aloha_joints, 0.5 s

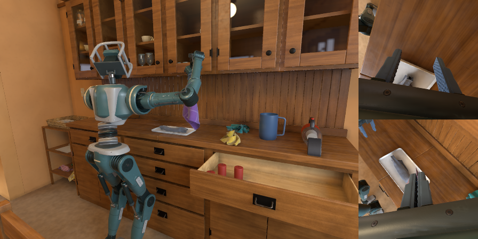R joints 129 87 -80 99 -53 89 -41, 380 -373 609, 52 59 -61, 84 -46 28, 2. L joints 86 33 -76 107 90 -102 2, 421 105 329, 0 0 -100, 95 30 0, 56. Torso joints 437. Base. Camera -829 -1048 599, 83 53 -20, 53 -85 -3
[1.506, 0.578, -1.334, 1.876, 1.576, -1.774, 0.028, 0.51, 2.245, 1.524, -1.396, 1.728, -0.930, 1.560, -0.713, 0.02, 0.437, 0.000, 0.000, 0.000]

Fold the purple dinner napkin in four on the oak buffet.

[1.506, 0.578, -1.334, 1.876, 1.576, -1.774, 0.028, 0.51, 2.245, 1.524, -1.396, 1.729, -0.930, 1.560, -0.713, 0.03, 0.437, 0.000, 0.000, 0.000]
